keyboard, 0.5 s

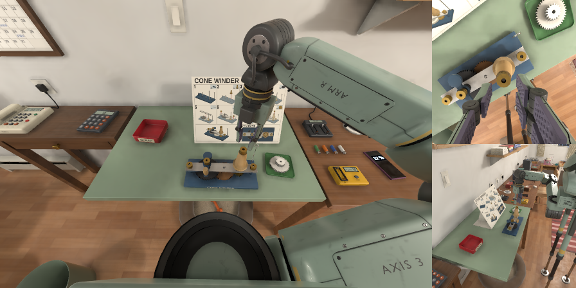R 92 323 301, 0 100 0, 84 0 -55, 33. Base. Head 1 49. Camera 542, 0 75 66, 100 0 0

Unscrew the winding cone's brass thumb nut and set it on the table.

> f37
